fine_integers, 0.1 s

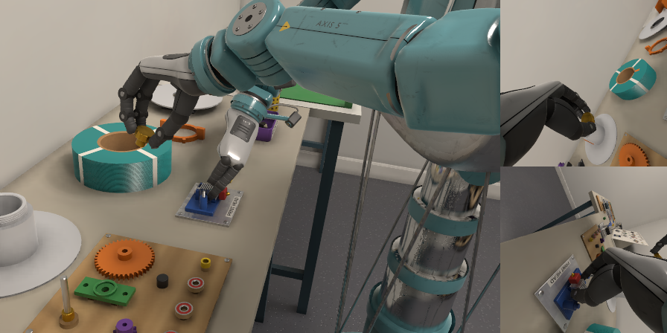R 423 -12 35, 39 -8 -92, 19 98 0, 11, tips 16 29 125, 15 64 126, 6 45 63. L 519 121 198, 36 -10 -93, -71 62 -34, 18, tips 16 -30 124, 21 -63 125, 4 -62 125. Base. Camera 446 686 450, -10 -88 -46, -99 7 9
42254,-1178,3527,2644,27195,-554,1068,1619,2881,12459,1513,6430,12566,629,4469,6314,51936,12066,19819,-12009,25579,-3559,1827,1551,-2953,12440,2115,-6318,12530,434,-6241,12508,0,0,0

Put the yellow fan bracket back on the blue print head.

42254,-1179,5128,2690,27182,-552,1637,1619,2381,12459,1513,6930,12566,629,4469,6514,51888,12058,19831,-12007,25576,-3560,331,1563,-4251,12133,2070,-5502,12229,441,-5830,12396,0,3,0
